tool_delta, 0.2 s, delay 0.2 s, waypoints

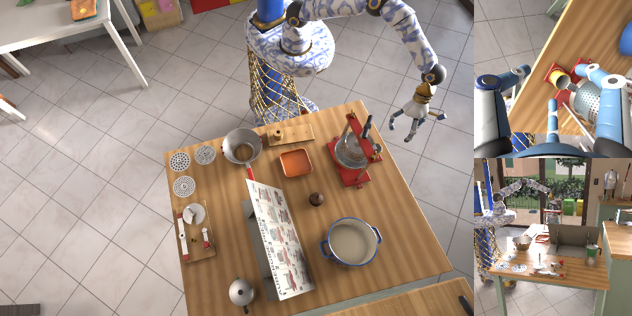R 575 1098 600, -12 91 -39, -93 -24 -28, 79, tips 0 -48 146, 41 24 146, -41 23 146. Base. Camera 1264, -10 90 42, 99 11 0

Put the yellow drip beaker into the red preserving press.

done
